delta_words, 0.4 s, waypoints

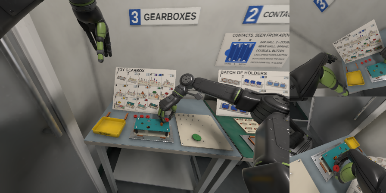R 118 385 429, 2 100 -1, -95 2 -30, 16, tips 15 30 124, 24 61 125, 6 61 125, -10 43 56, -22 42 51. L -140 57 390, 0 100 -1, 10 -1 -100, 96, tips 15 12 123, 21 -106 124, 4 -106 125, -13 -107 122, -28 -104 102. Base. Camera 445, 0 50 87, 100 0 0

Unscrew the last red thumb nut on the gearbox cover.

R left 1 away 1 tipnear 1 ccw 51 tipleft 1 close 14t501517495i498491497m501492497r500500500l501499501 L right 0 B500500500
